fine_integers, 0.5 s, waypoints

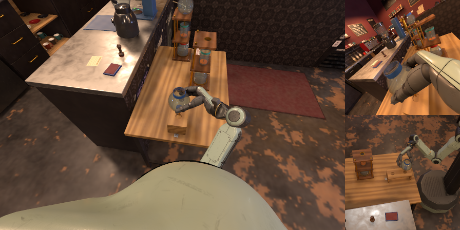R 534 117 215, -16 89 -43, 98 17 0, 97, tips 18 -2 150, 27 116 152, 5 113 150, -16 113 145. Camera 99 21 735, 55 17 -82, 29 -96 0
53379,11747,21540,-13677,-16287,-8664,9743,1850,-200,15033,2720,11561,15191,486,11343,14959,-1605,11297,14529

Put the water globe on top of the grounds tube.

66100,9929,35610,-17357,-13205,-11432,8259,2034,1093,15230,2696,11129,15304,486,10439,14958,-1601,11350,14563
